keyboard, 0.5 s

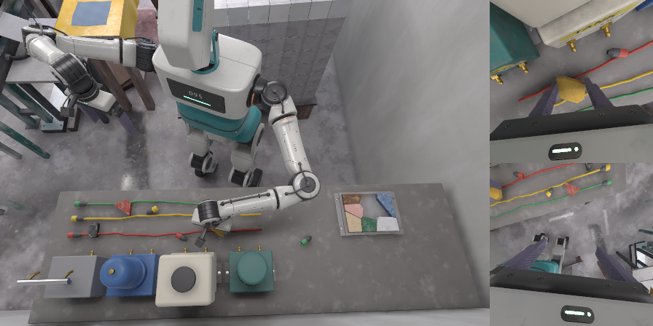R -421 795 480, 0 100 0, -93 0 37, 128. L -93 1069 192, 0 100 0, -98 0 22, 67. Camera 1120, 1 92 40, 100 -2 0

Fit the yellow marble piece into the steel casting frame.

L> d6 r6 w1 q1 x10
